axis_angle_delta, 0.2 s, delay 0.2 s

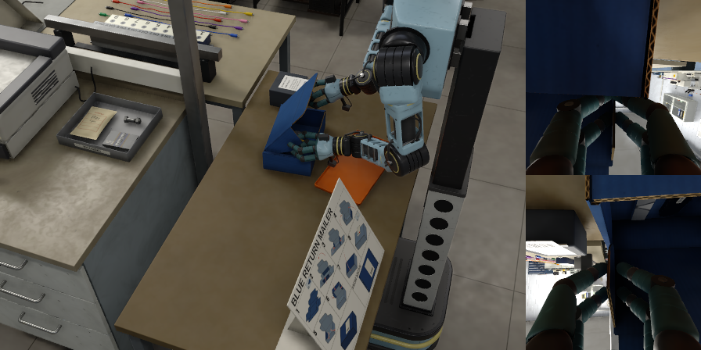R 398 -159 139, 89 4 -45, -4 100 2, 8, tips 18 -13 131, 19 12 131, -19 12 131, -19 -11 131. L 379 61 109, 97 10 -21, -11 99 -4, 0, tips 19 4 128, 19 -6 130, -19 -6 130, -19 7 131. Base. Camera -50 1432 1491, 25 -64 -72, -94 -33 -4

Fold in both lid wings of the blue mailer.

right position: -4.1 -2.5 2.1; rotation: -0.53 0.04 0.85 2.1; gripper: 6.4; thumb: 0.0 -2.7 0.0; index: 0.0 2.8 0.0; middle: 0.0 2.8 0.0; ring: 0.0 -2.9 0.0
left position: 0.0 0.0 0.0; rotation: 0.62 -0.77 -0.17 0.2; thumb: -0.1 -1.1 -0.5; index: 0.0 2.0 -1.1; middle: 0.0 1.9 -1.1; ring: 0.0 -2.1 -1.2
base: 0.0 0.0 0.0
